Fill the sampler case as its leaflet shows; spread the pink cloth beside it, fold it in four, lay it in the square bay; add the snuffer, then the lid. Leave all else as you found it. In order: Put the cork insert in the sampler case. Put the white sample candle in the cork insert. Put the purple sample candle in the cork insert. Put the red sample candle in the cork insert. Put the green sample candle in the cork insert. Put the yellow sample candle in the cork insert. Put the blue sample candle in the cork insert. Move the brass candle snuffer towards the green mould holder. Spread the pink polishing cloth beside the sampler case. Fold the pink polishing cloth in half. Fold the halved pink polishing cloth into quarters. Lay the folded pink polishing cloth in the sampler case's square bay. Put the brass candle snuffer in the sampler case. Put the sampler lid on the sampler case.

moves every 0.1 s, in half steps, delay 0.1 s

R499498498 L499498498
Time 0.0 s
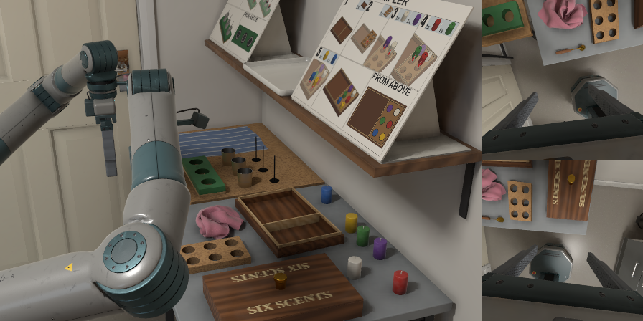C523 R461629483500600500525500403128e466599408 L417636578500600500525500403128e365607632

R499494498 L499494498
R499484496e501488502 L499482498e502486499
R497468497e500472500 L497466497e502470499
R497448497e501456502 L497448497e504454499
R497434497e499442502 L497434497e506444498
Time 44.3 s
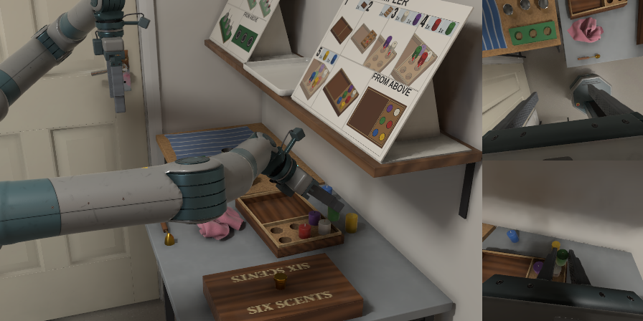C523 R554657563572564528537500407028e479598465 L419606607500600500530500405128e363577658

R394520530
R415524523
R446520514
R473514506
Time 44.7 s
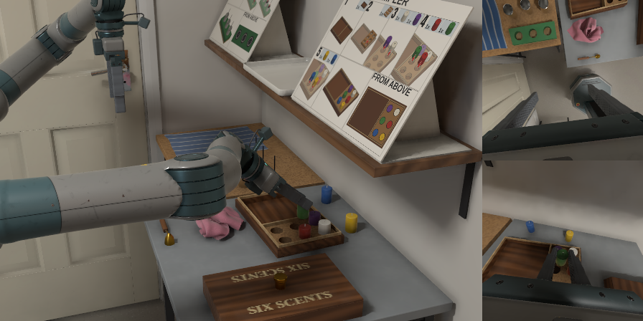C523 R538658568571564528537500407028e478598467 L419606607500600500530500405128e363577658

hold
hold
hold
hold
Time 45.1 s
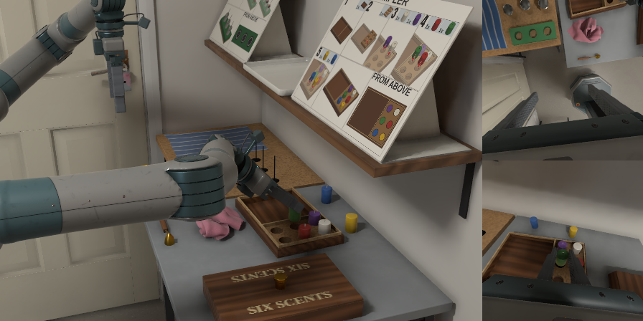C523 R533661570571564528537500407028e478599468 L419606607500600500530500405128e363577658

hold
R499506498491500505500
R500514500482500510500
R501522502473500514500
R500526506470500517500
R502524506
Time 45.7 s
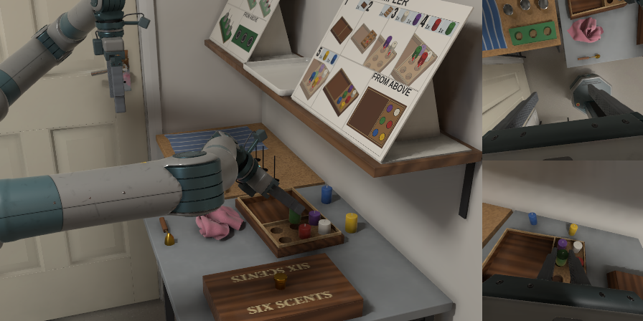C523 R533663570569569523537494407028e477598472 L419606607500600500530500405128e363577658

R502518506
R500514500505500496500
R499510496517500489500
R495510491526500484500
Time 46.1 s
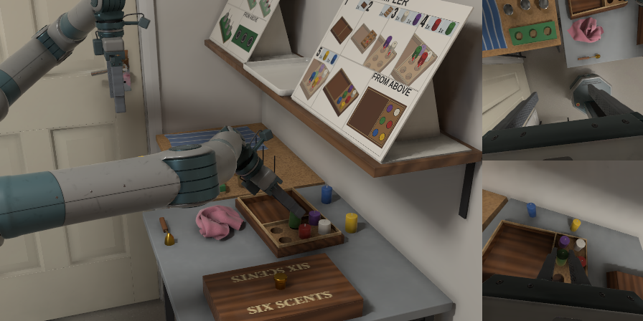C523 R534667571565574516537488408028e475598478 L419606608500600500530500405128e363577658

R493510490529500485500
R491516490522500489500
R493518492
R494516495
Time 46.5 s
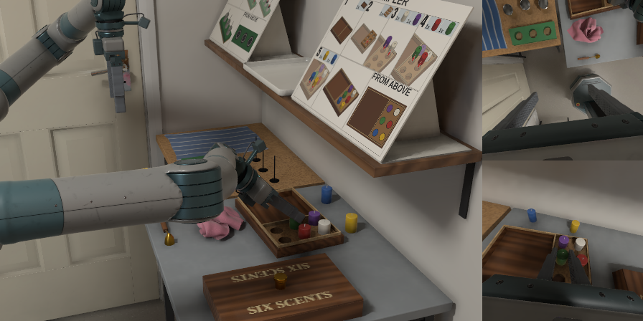C523 R534669570571565526536498407028e477602470 L419606607500600500530500405128e363577658

hold
hold
R497500497
hold
hold
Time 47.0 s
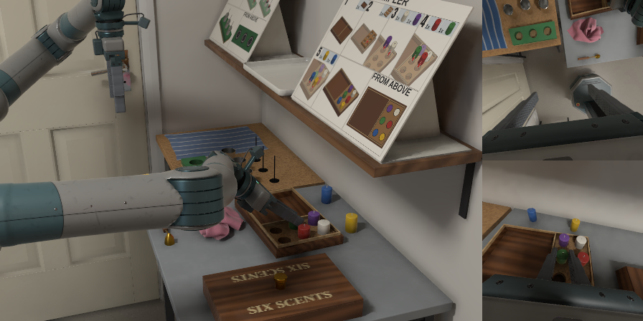C523 R533671570572564528536500407028e477604469 L419606607500600500530500405128e363577658

R497500497501500502514
R497500497501500502510
hold
hold
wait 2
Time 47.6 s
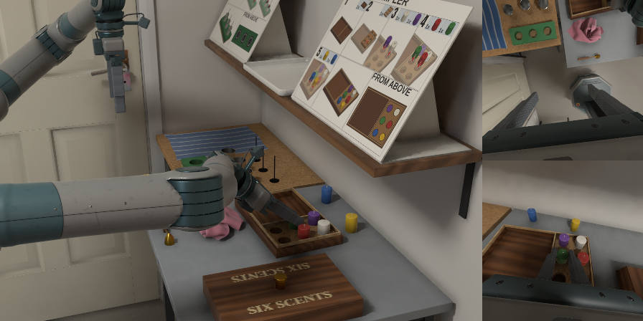C523 R533671570572564528536500407028e477604469 L419606607500600500530500405128e363577658

hold
hold
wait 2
R494476495
R498458494
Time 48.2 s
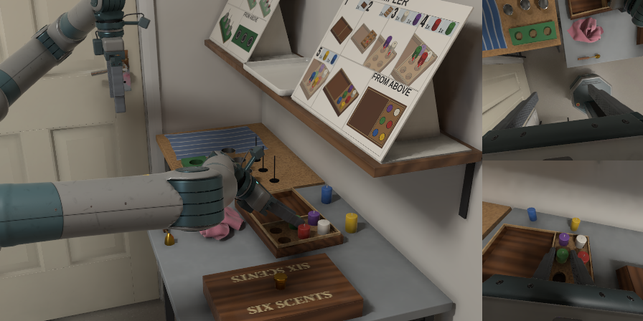C523 R533671570571565528536500407038e477604469 L419606607500600500530500405128e363577658

R532450497
R577456500
R616470503
R633480504
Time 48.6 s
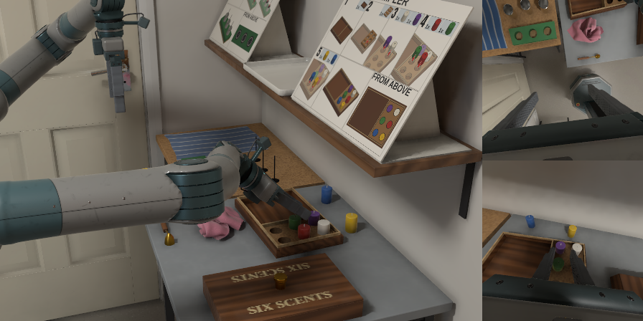C523 R539665570571565528536500407038e478601469 L418606607500600500530500405128e363577658

R623486505
R603488503501500498500
R567490501
hold
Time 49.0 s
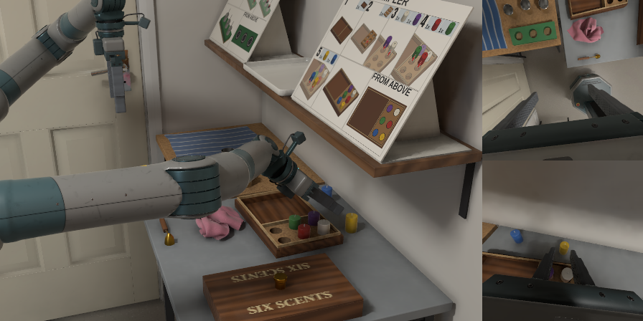C523 R559663571571565527536500407038e476602475 L419606608500600500530500405128e363577658

R514496498
hold
hold
hold
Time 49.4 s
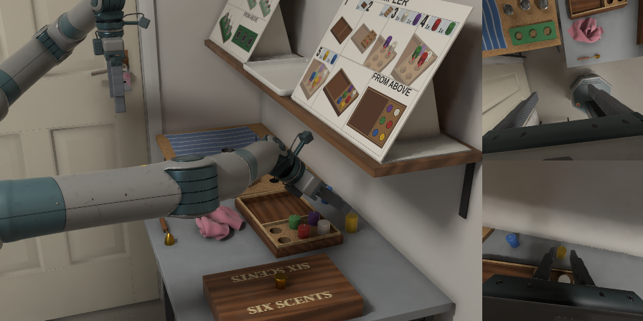C523 R562662571572564528536500407038e475603477 L419606607500600500530500405128e363577658

hold
R509506502500500500514
R518516505
R533534511
R543544517
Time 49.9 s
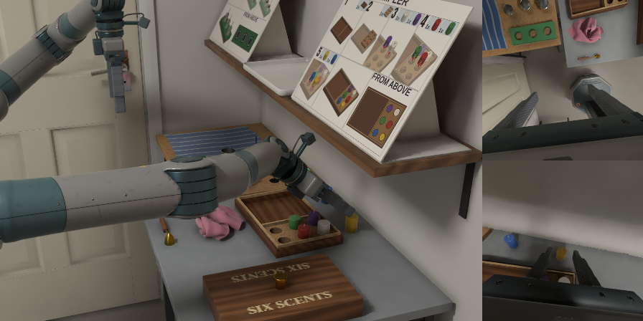C523 R564664572571564528536500407052e474604479 L419606607500600500530500405128e363577658

R539546513
R528538508
R513524500
R504510499
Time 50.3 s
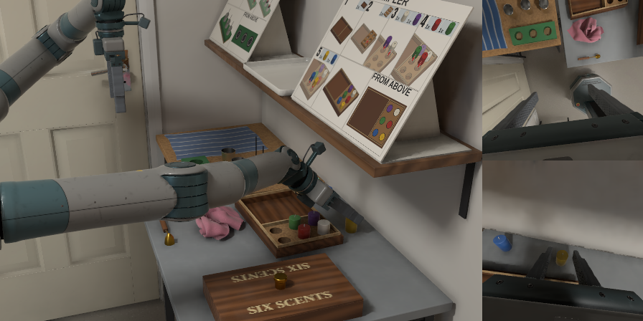C523 R570671574571565528536500407052e470611489 L419606608500600500530500405128e363577658

hold
hold
hold
hold
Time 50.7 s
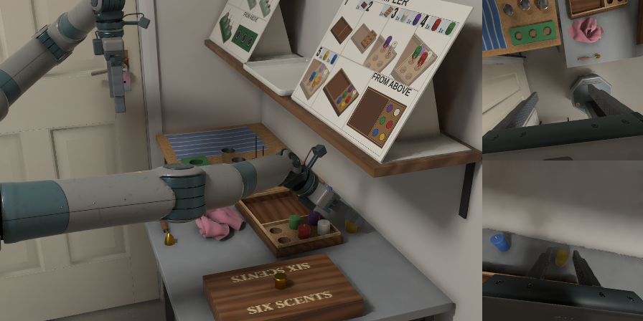C523 R570672574571564528536500407052e469612491 L419606607500600500530500405128e363577658

hold
hold
R494496495
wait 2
R496496495
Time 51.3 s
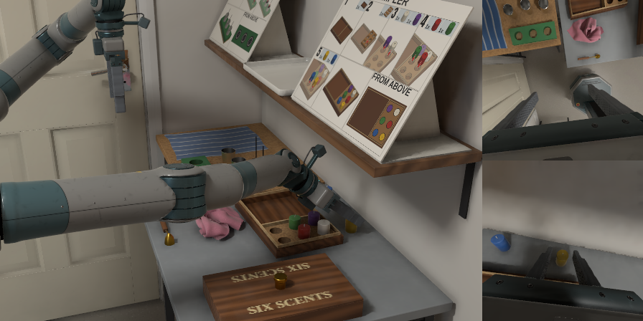C523 R570672574572564528536500407052e469612491 L419606607500600500530500405128e363577658

hold
hold
R494498495500500500470
hold
hold
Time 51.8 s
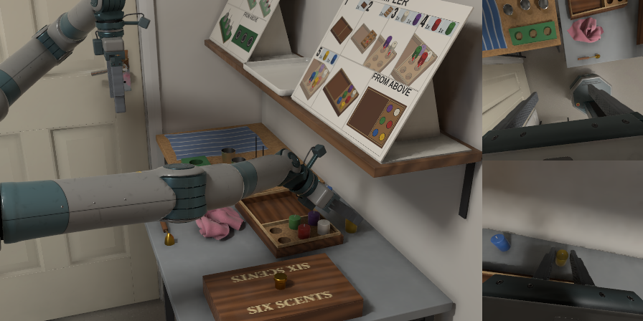C523 R570672574571564528536500407029e469612490 L419606607500600500530500405128e363577658

R497496497
hold
R497496497500500500492
hold
hold
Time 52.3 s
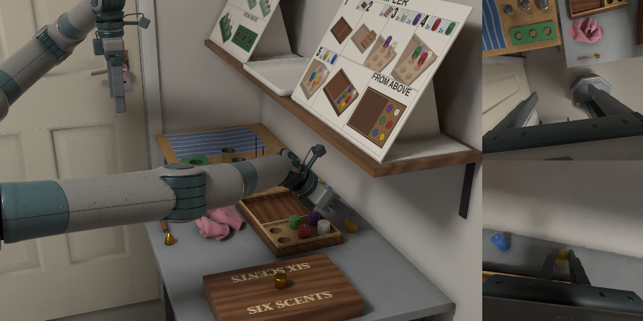C523 R570672574571564527536500407028e469612490 L419606607500600500530500405128e363577658

R491478492
R484458488
R464432477
R445416469
R418412458
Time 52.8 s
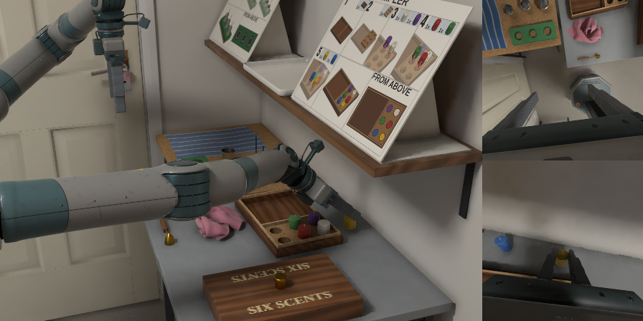C523 R568667573572564527536500407028e472608485 L419606608500600500530500405128e363577658

R400418451
R383440443
R371466438
R366496436
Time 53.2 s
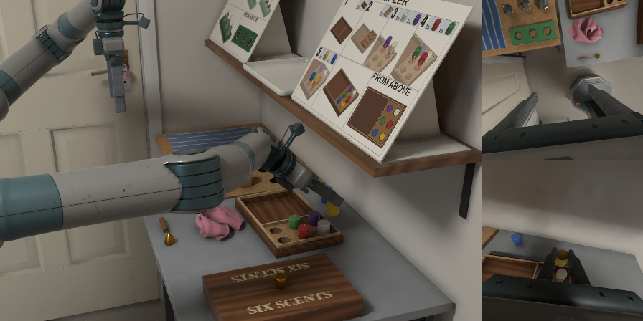C523 R557656568572564528536500407028e478595468 L419606607500600500530500405128e363577658

R366518436
R380534442
R398540451
R429536465
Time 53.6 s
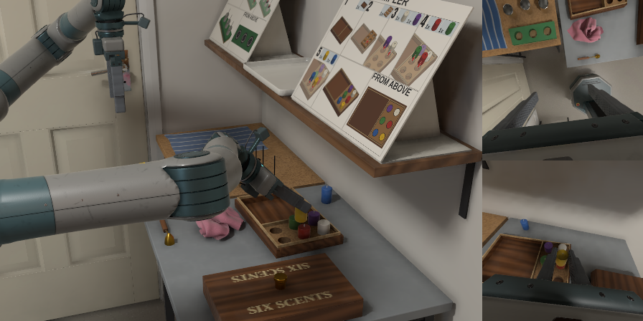C523 R534656557572564528536500407028e480592455 L419606607500600500530500405128e363577658

R461524480
R483512491
hold
R497502497
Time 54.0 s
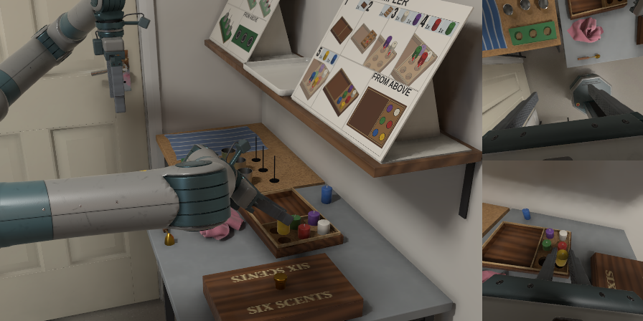C523 R525660553572564528536500407028e480594452 L419606607500600500530500405128e363577658

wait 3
R498498499
hold
R498500501
hold
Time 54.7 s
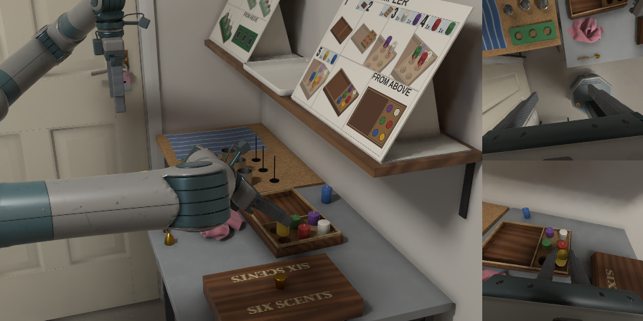C523 R525661552571564527536500407028e480595452 L419606607500600500530500405128e363577658

R500500500
hold
hold
hold
R501502498505500509500
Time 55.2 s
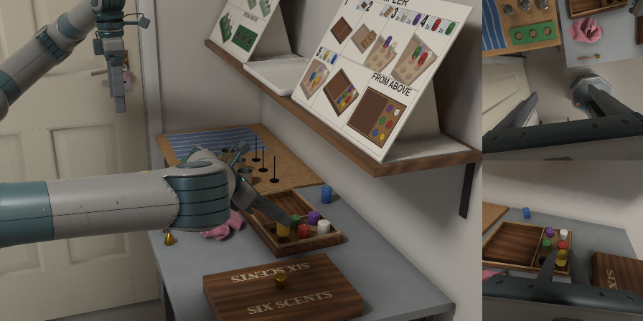C523 R525661553571564527536500407028e480595452 L419606607500600500530500405128e363577658

R504510499508500519500
R506520498511500530500
R508524498510500534500
R507524496
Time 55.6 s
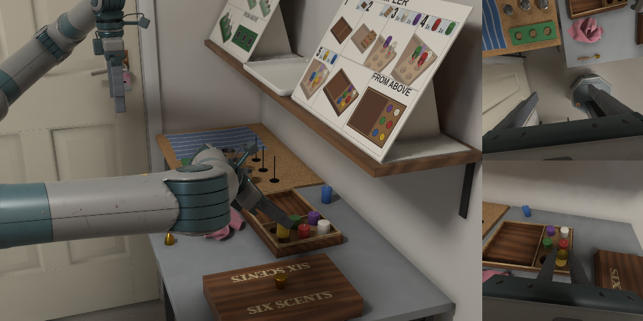C523 R526663553564570530536507407028e481595450 L419606607500600500530500405128e363577658

R508518498505500511500
R501512498500500494500
R499508498494500481500
R492508500491500471500
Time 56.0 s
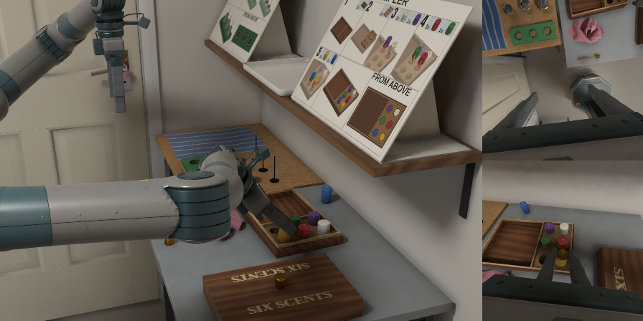C523 R527667553560574531535511407028e481597449 L419606607500600500530500405128e363577658

R490510501490500467500
R490516501493500475500
R492518500
R496514499
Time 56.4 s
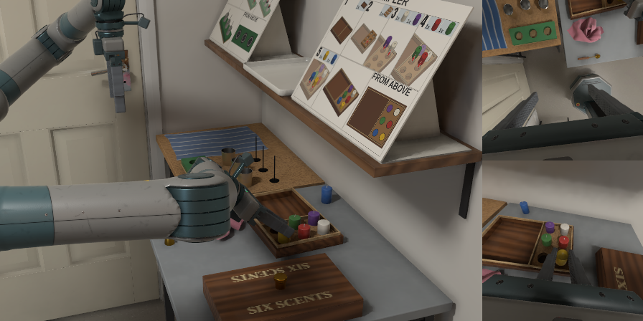C523 R526669553571565528536501407028e481600452 L419606608500600500530500405128e363577658

hold
R497502497
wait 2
R497498497500500500514
R497498497500500500510
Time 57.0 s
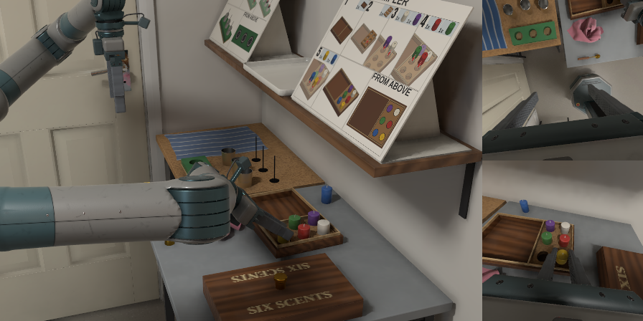C523 R525671553572564528536500407028e480601454 L419606607500600500530500405128e363577658

hold
hold
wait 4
R501496498
hold
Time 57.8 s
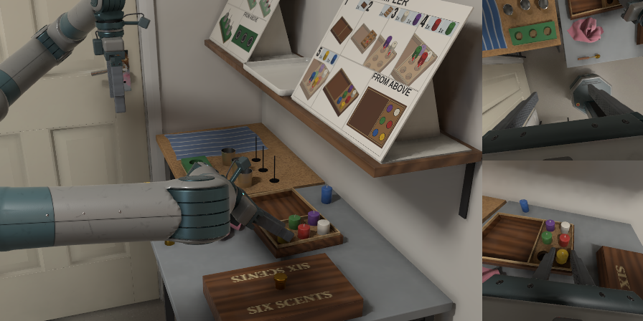C523 R525671553572564528536500407038e480601453 L419606607500600500530500405128e363577658

hold
hold
R494480495 L518506499501500496460e505494496
R488464489 L541518498504500493460e507488496
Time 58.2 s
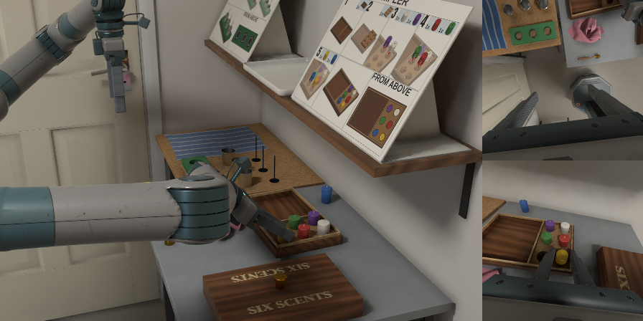C523 R525670553572564528536500407038e480601453 L419606607500600500530500405125e363577658

R475448464499496504500 L575532499504498486460e514480492
R463444434496492507500 L602542499507498481464e530488489
R454448403495490510500 L623550501508498477500e544500487
R449456386493488512500 L634556502509500474500
